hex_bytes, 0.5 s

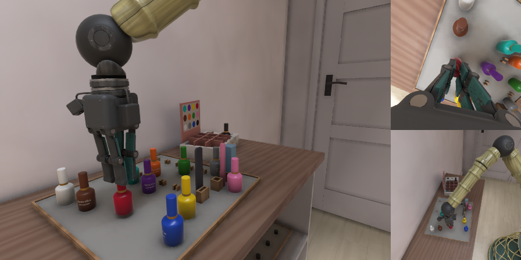R -149 158 375, 0 100 0, 45 0 89, 12. Camera 256, -1 21 98, 100 3 0

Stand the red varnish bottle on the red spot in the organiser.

8359DA428800800800FFF
